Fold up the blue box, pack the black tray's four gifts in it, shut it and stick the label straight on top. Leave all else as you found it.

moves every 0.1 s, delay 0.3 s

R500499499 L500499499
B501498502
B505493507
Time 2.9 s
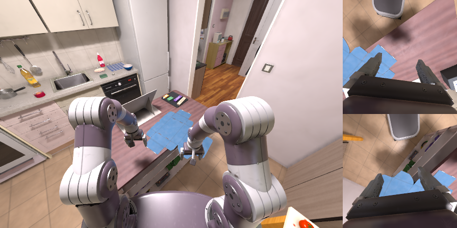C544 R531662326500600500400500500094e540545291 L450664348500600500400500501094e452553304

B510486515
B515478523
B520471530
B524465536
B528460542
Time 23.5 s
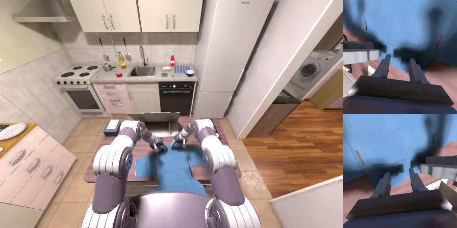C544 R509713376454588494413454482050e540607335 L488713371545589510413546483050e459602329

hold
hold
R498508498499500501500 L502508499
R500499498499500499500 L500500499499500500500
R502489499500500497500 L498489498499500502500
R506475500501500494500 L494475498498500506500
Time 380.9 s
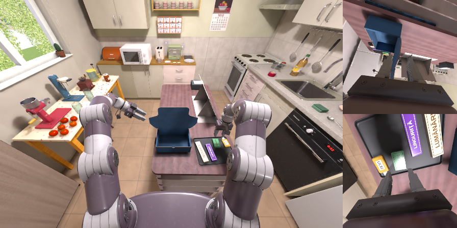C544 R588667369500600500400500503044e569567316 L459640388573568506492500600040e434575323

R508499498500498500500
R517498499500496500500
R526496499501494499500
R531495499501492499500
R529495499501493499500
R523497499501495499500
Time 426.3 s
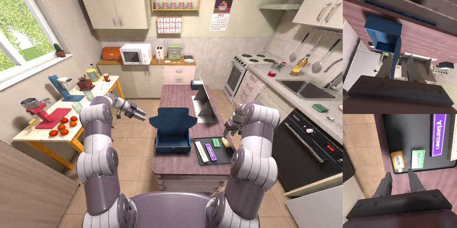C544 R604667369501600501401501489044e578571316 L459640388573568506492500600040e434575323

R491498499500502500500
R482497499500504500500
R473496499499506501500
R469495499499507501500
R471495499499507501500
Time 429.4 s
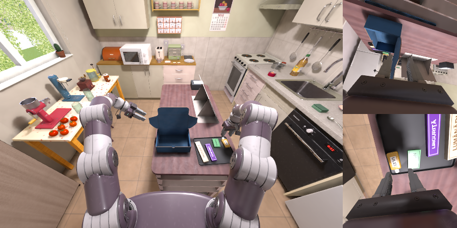C544 R599667369501600501400501493044e576570316 L459640388573568506492500600040e434575323

R487501499500503501500
R496506499
R500505499500500500500
hold
hold
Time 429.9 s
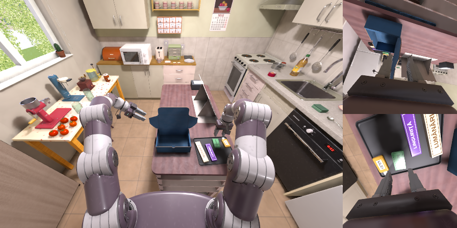C544 R588666369500600500400500503044e569567316 L459640388573568506492500600040e434575323

hold
R508498499500498500500
R518497499501496500500
R527496499501494500500
R532496499501493499500
R530496499501493499500
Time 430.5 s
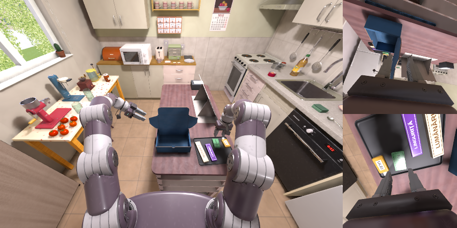C544 R589667369500600500400500501044e570568316 L459640388573568506492500600040e434575323

R523497499501494499500
R512501499
R503505499
R500504499
hold
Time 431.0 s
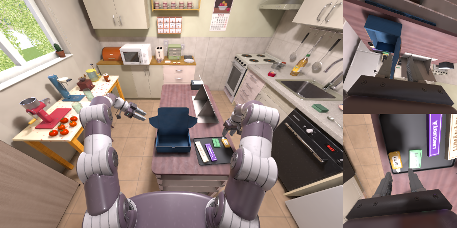C544 R603666369500600501401500490044e577570315 L459640388573568506492500600040e434575323

hold
hold
R491498499500502500500
R482497499499504501500
R473496498499506501500
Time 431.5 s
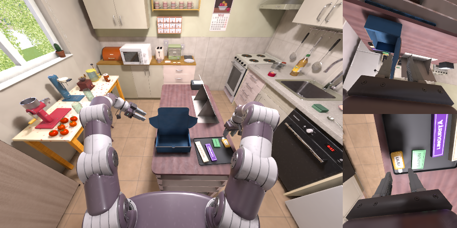C544 R604668369501600501401501489044e578571316 L459640388573568506492500600040e434575323

R469495498499508500500
R471495499499507500500
R477497499500505501500
R487502499500503501500
R496505499
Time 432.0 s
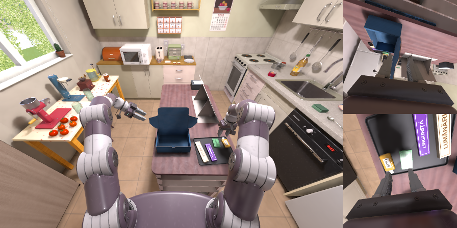C544 R593666369501600500400501499044e572568316 L459640388573568506492500600040e434575323

R500505499
hold
hold
hold
R508498499500498500500
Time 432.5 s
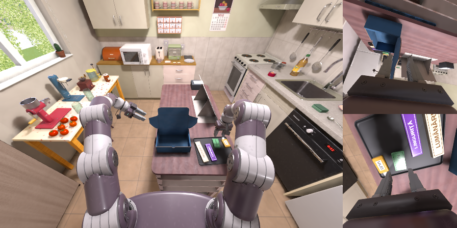C544 R588668369500600500400500503044e569568316 L459640388573568506492500600040e434575323

R517496499501496500500
R526496498501494500500
R531495498501492499500
R529495499501493499500
R522497499501495499500
R512502499500497499500
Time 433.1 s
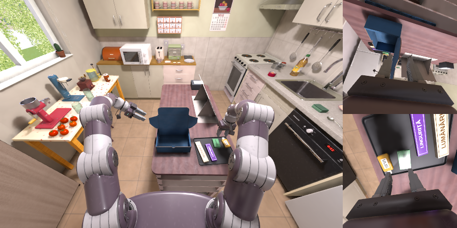C544 R594667369500600500400500497044e573569316 L459640388573568506492500600040e434575323

R503505499
R500504499
hold
hold
hold
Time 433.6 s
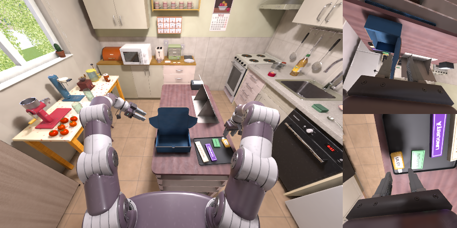C544 R604667368501600501401501489044e577571316 L459640388573568506492500600040e434575323

R491498499500502501500
R482497499500504501500
R474496499500506500500
R469495499499507500500
R471495499499507501500
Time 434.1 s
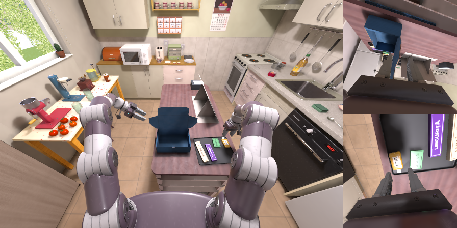C544 R602667369500600501400500491044e577571316 L459640388573568506492500600040e434575323

R478496500499506501500
R488502499
R496506499
hold
hold
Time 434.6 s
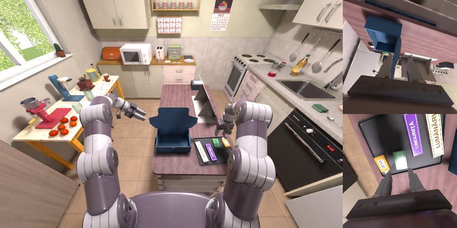C544 R588666369500600500400500502044e570567316 L459640388573568506492500600040e434575323

hold
R508498499501498500500
R517498499501496500500
R526497499501494499500
R531496499501493499500
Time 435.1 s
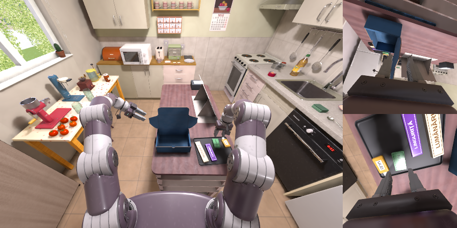C544 R588667369500600500400500502044e569568316 L459640388573568506492500600040e434575323

R529495499501493499500
R522497498501495500500
R512502499500497500500
R503505499500499499500
R500504499
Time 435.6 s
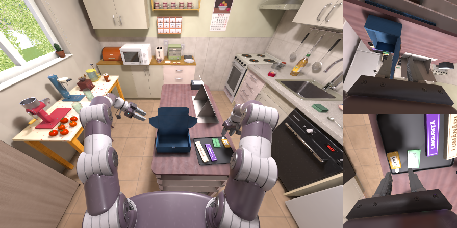C544 R602666369500600501400500491044e576570315 L459640388573568506492500600040e434575323

hold
hold
hold
R491498499500502500500
R482497499500504501500
R473496499499506501500
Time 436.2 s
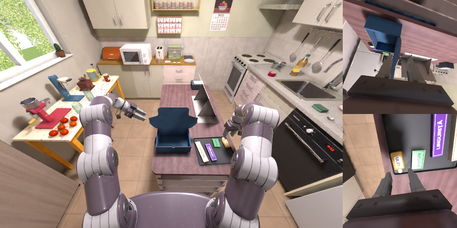C544 R604668369501600501401501489044e578571316 L459640388573568506492500600040e434575323

R469495499499507500500
R471495499499507500500
R478496500500505501500
R488501499500503501500
R496505499
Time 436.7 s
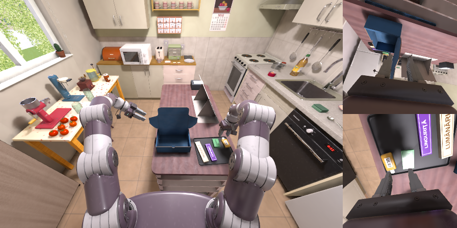C544 R594667369501600500400501497044e572568316 L459640388573568506492500600040e434575323

R500505499
hold
hold
hold
R508498499500498500500
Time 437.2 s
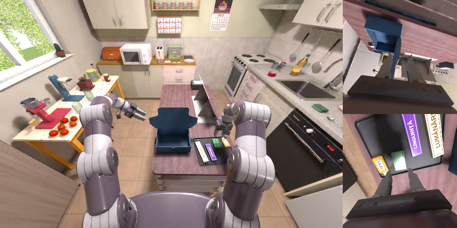C544 R588668369500600500400500503044e569568316 L459640388573568506492500600040e434575323

R517497499500496500500
R526496498501494500500
R531495499501492499500
R529495499501493499500
R522497499501494499500
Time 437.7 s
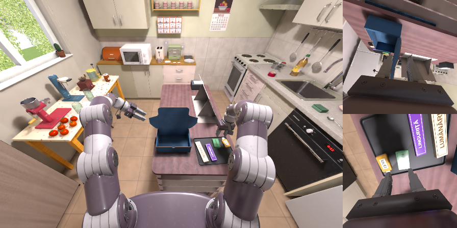C544 R593667369500600500400500499044e571569316 L459640388573568506492500600040e434575323

R512502499
R504505499
hold
R499501499
hold
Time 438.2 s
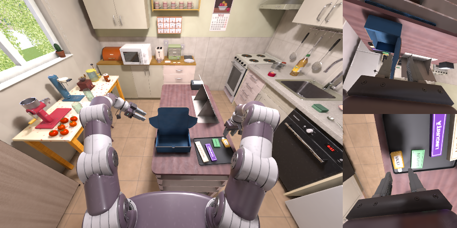C544 R604667369501600501401501489044e577571315 L459640388573568506492500600040e434575323

hold
R492498498500502500500
R482497498500504500500
R473496499499506501500
R468495499499508501500
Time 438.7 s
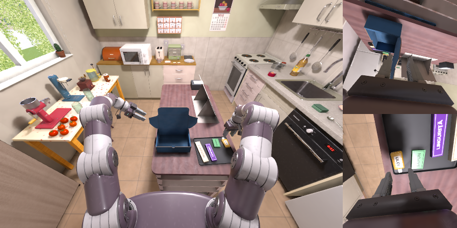C544 R604668369501600501401501489044e578571316 L459640388573568506492500600040e434575323

R471495499499507501500
R477497499499506501500
R487502499
R496505499500501500500
R500504499
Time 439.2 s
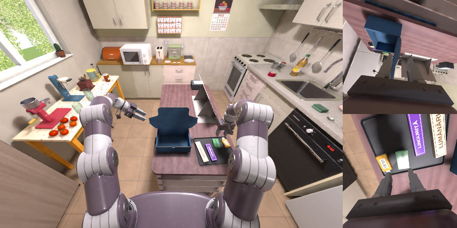C544 R590666369500600500400500501044e571568315 L459640388573568506492500600040e434575323

hold
hold
hold
R508498499501498500500
R518497499501496500500
R527496498501494500500
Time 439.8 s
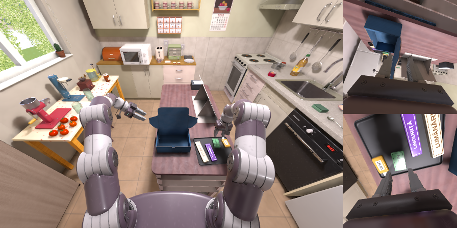C544 R588668369500600500400500503044e569568316 L459640388573568506492500600040e434575323

R531496498501492499500
R529496499501493499500
R523497499500495499500
R513501499500497499500
R504505499
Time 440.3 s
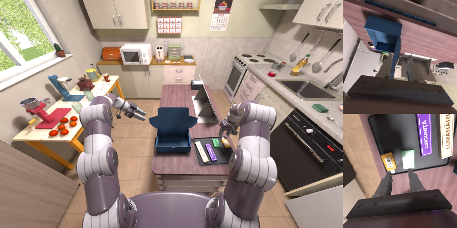C544 R598666369500600501400500494044e574569315 L459640388573568506492500600040e434575323

R499504499
R499501499
hold
hold
R491498499500502501500
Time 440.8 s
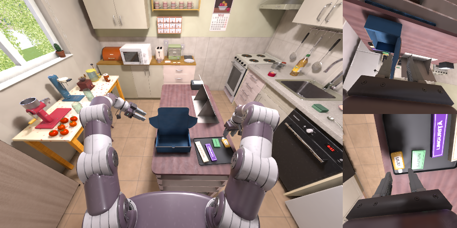C544 R604668368501600501401501489044e578571316 L459640388573568506492500600040e434575323

R482497499500504501500
R474496499500506500500
R469495499499508500500
R470495499499507501500
R477497499499505501500
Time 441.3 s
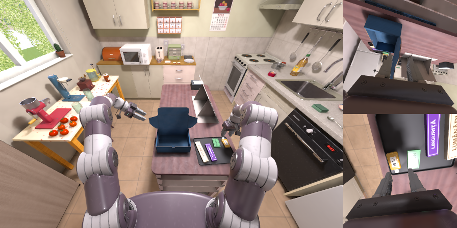C544 R599667369500600501400500493044e576570315 L459640388573568506492500600040e434575323

R488501499
R496505499
R499505499
hold
R500499499
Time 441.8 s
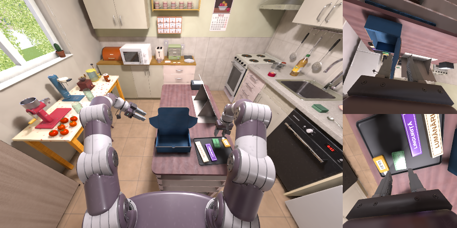C544 R588667369500600500400500502044e569567316 L459640388573568506492500600040e434575323

R500499499500501500500
hold
hold
R509498499501498500500
R518496499501496500500
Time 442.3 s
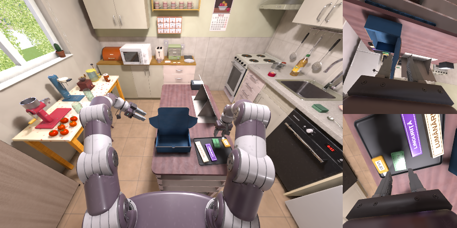C544 R588668369500600500400500503044e569568316 L459640388573568506492500600040e434575323

R527495498501494500500
R531495498501493499500
R529496498501493499500
R523497499501495499500
R513501499500497499500
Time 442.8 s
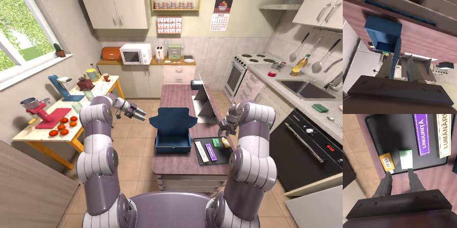C544 R596666369500600501400500496044e573569315 L459640388573568506492500600040e434575323

R504505499
R500504499
hold
hold
R491498499500502500500
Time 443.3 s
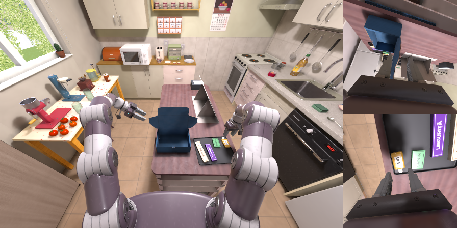C544 R604667368501600501401501490044e578571315 L459640388573568506492500600040e434575323

R482497499500504500500
R473496499500506501500
R468496499499507501500e485491503 Le500503501
R470496499499507501500
R477497499499505501500
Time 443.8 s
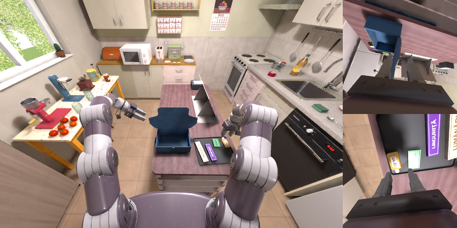C544 R599667369501600501400501494044e575570315 L459640388573568506492500600040e434575323

R488502499
R496505499500501500500
R500504499
R500501499
hold
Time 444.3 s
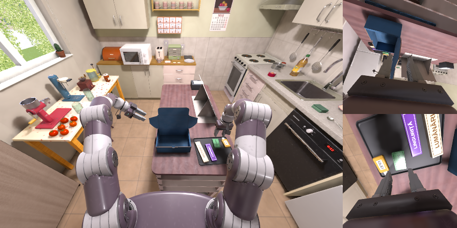C544 R588667369500600500400500502044e570567316 L459640388573568506492500600040e434576323

hold
R508498499500498500500
R517497499501496500500
R527496499501494500500
R531495499501492499500
R529496499501493499500
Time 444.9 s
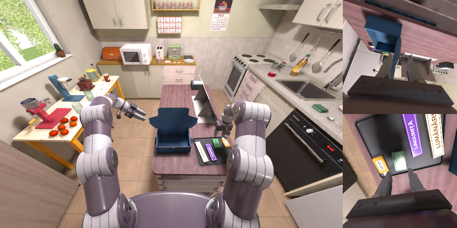C544 R589668369500600500400500502044e570568317 L459640388573568506492500600040e434576323

R523497499501495499500
R512501499
R503505499500499500500
R500504499
hold
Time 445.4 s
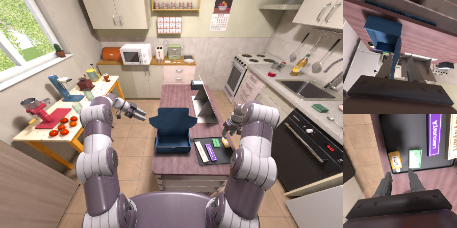C544 R603666369500600501400501490044e577570316 L459640388573568506492500600040e434576323

hold
R492498499500502500500
R482497499500504500500
R473496499499506500500
R469495498499507500500
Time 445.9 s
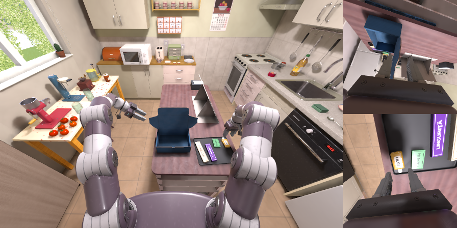C544 R604668369500600501401500489044e578571316 L459640388573568506492500600040e434576323

R471496498499507501500
R477497499500506501500
R487501499
R496505499
R500505499
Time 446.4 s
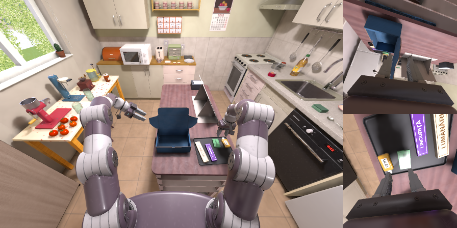C544 R591666369500600500400500500044e571567316 L459640388573568506492500600040e434576323

hold
hold
hold
R508498499500498500500
R517497499500496500500
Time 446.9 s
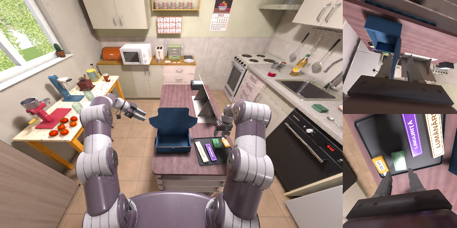C544 R588668369500600500400500503044e569568316 L459640388573568506492500600040e434576323

R526495499501494500500
R531495499501493499500
R529496499501493499500
R522497499501495499500
R512501499500497499500
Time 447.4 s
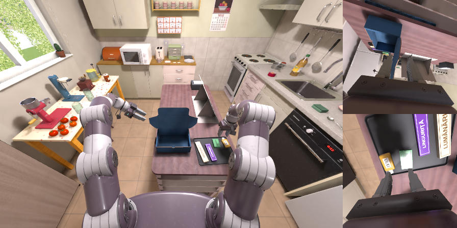C544 R596667369500600501400500496044e573568316 L459640388573568506492500600040e434576323

R504505499
R500504499
hold
hold
hold
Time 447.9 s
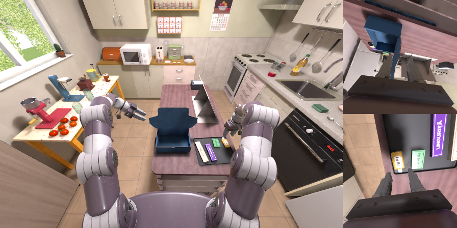C544 R604668369501600501401501489044e578571316 L459640388573568506492500600040e434576323

R491498499500502500500
R482497499500504501500
R474495499500507501500
R469495499499508501500
R470496499499507500500
R477498498499505500500
